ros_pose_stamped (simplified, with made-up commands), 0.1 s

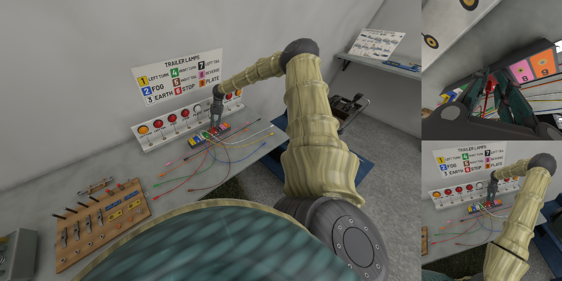R 770 -385 62, -30 26 -92, -66 -75 0, 22. Base. Head -26 49. Camera 121 -35 745, 59 -29 -76, -44 -90 0
pose: {position: {x: 0.7701, y: -0.3851, z: 0.0625}, orientation: {x: -0.915, y: 0.349, z: 0.189, w: 0.071}}
gripper: {position: 0.0218}
base: {forward: 0.0000, left: 0.0000, turn_left: 0.000}
head: {pan: -0.455, tilt: 0.855}

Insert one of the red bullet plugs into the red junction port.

pose: {position: {x: 0.7702, y: -0.3868, z: 0.0773}, orientation: {x: -0.915, y: 0.351, z: 0.188, w: 0.069}}
gripper: {position: 0.0215}
head: {pan: -0.452, tilt: 0.855}
